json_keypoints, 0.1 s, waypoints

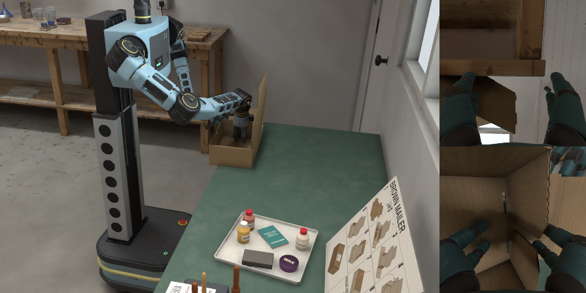R 429 131 794, -5 45 -89, 0 89 45, 68, tips 18 -43 126, 19 41 125, -19 40 125, -19 -45 125. L 354 283 775, 97 -1 -24, 1 100 0, 112, tips 19 67 131, 19 -66 131, -19 -65 131, -19 66 131. Base. Camera 768 -1582 1619, -22 86 -46, 97 25 1
{"right": {"points": [434.9, 77.0, 900.7, 429.6, 92.1, 773.9, 429.3, 170.7, 813.9], "thumb": [18.3, -43.4, 125.6], "index": [18.6, 40.9, 124.7], "middle": [-18.6, 40.4, 125.1], "ring": [-18.6, -45.5, 125.5]}, "left": {"points": [237.9, 283.6, 804.1, 354.8, 348.4, 775.0, 353.7, 216.8, 774.9], "thumb": [18.9, 66.5, 131.4], "index": [18.6, -66.3, 131.2], "middle": [-18.6, -65.4, 131.4], "ring": [-18.6, 65.7, 131.4]}, "base": [0.0, 0.0, 0.000]}

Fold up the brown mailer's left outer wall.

{"right": {"points": [438.8, 64.0, 957.8, 433.8, 62.5, 828.8, 434.5, 151.5, 862.9], "thumb": [18.4, -45.9, 131.3], "index": [18.6, 44.8, 130.6], "middle": [-18.6, 45.4, 131.1], "ring": [-18.6, -53.0, 131.3]}, "left": {"points": [238.0, 283.3, 804.9, 354.9, 348.2, 775.5, 353.8, 216.5, 775.0], "index": [18.6, -66.3, 131.8], "middle": [-18.6, -66.6, 131.1]}, "base": [0.0, -0.2, -0.001]}
